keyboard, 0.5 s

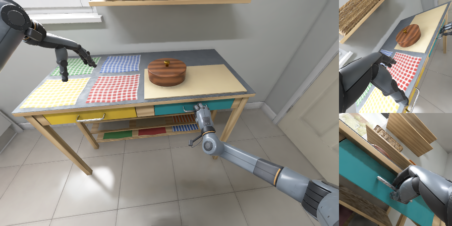R 143 515 535, -11 43 90, -6 -90 42, 10, tips 17 34 124, 25 61 124, 6 59 125, -13 40 66. L -332 247 469, 0 100 0, -42 0 -91, 96, tips 17 13 122, 29 -106 123, 6 -107 125, -18 -107 121. Base. Head 0 45. Camera 1219, 0 71 71, 100 0 0

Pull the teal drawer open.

R> x10 thumb 0 4 0 index -1 -6 0 middle 0 -2 0
